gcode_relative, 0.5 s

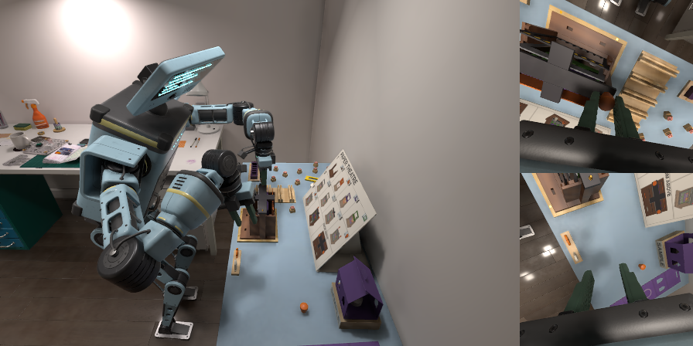R 445 -321 219, 31 0 -95, 94 -11 31, 40. L 492 -19 166, 0 0 -100, -18 98 0, 22. Base. Camera 499 -947 778, -2 85 -53, 100 2 0

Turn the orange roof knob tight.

T1 G91 G1 X0.0 Y0.0 Z0.0 A0.0 B0.0 C0.0 S39.0
T2 G91 G1 X0.0 Y0.0 Z0.0 A0.0 B0.0 C-53.7 S17.5
